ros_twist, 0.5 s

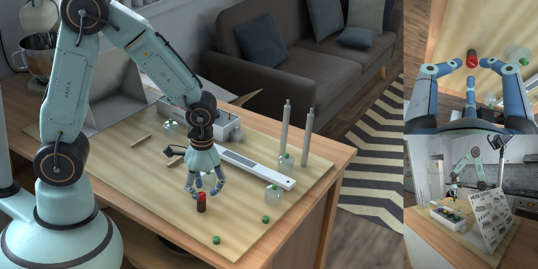R 213 -257 86, 1 -1 -100, 100 -6 1, 38, tips 0 -27 146, 24 14 147, -23 13 146. Base. Camera -557 -840 889, 67 51 -54, 60 -80 0

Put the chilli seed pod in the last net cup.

twist: {linear: {x: 0.001, y: 0.009, z: -0.032}, angular: {x: 0.00, y: 0.00, z: 0.00}}
gripper: {position: 0.030}
thumb: {thumb_x: 0.000, thumb_y: 0.007, thumb_z: 0.000}
index: {index_x: -0.008, index_y: -0.004, index_z: 0.000}
middle: {middle_x: 0.006, middle_y: -0.004, middle_z: 0.000}
cmd_vel: {linear: {x: 0.000, y: 0.000}, angular: {z: 0.000}}
